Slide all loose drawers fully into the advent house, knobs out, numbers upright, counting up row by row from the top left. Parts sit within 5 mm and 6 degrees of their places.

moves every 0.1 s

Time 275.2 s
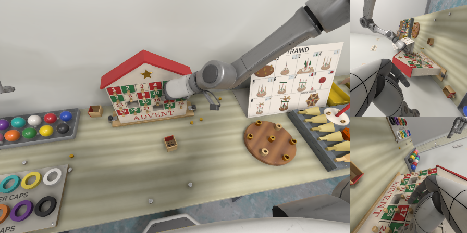C553 R499623366491583555401499485035t513515634i516585636m507547580r489544572e591521338 L381581332497572569400503493035t513484634i516415636m507453580r489457571e351520216

hold
R501498496t500498500i500504500
R502496491t499494500i500507500
R502493487500503500500t499494500
R501492486499508500500t499496500
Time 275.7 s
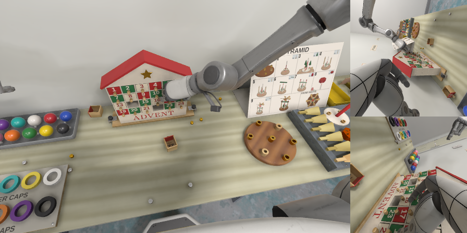C553 R500622363491583555401499486042t512510634i516591636m507547580r489544572e590518337 L381581332497572569400503493035t513484634i516415636m507453580r489457571e351520216

R498494485498513500500t500499500e480486502
R497499485497517500500e479494505
R497503484496521500500t500501500e479503508
R497505484496524500500e480511510
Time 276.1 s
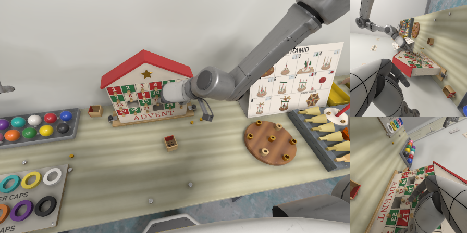C553 R499621358503586552400498509044t512509634i516592636m507547580r489544572e582515339 L381581332497572569400503493035t513484634i516415636m507453580r489457571e351520216

R497507483496525500500e483521511
R497507482497525501500e485528512
R497506482497525501500e482530511
R497506483497525502500
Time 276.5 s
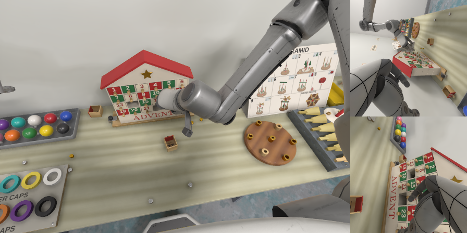C553 R498624351520588542410499544044t512510634i516592636m507547580r489544572e576524343 L381581332497572569400503493035t513484634i516415636m507453580r489457571e351520216

R496507483497525502500
R495506483497525502500
R495506483497525503500e468517506
R496506484497525503500e471515505
